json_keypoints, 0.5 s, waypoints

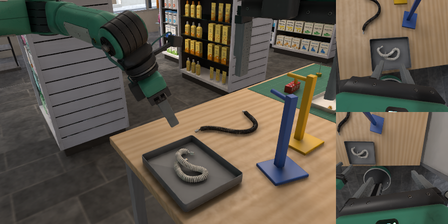R 527 -416 352, 0 0 -100, 0 -100 0, 110. L 556 -156 186, 35 -17 -92, -44 -90 0, 46. Camera 206 -553 476, 58 66 -47, 73 -68 -5
{"right": {"points": [526.9, -415.9, 472.1, 526.6, -350.6, 352.3, 526.6, -480.6, 351.9]}, "left": {"points": [514.4, -135.5, 296.9, 541.6, -186.0, 186.5, 570.6, -126.9, 186.2]}}

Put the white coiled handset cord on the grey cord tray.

{"right": {"points": [526.6, -415.3, 472.4, 526.5, -350.1, 352.5, 526.5, -480.1, 352.3]}, "left": {"points": [516.3, -132.5, 307.6, 541.7, -181.8, 196.3, 570.7, -122.7, 196.2]}}
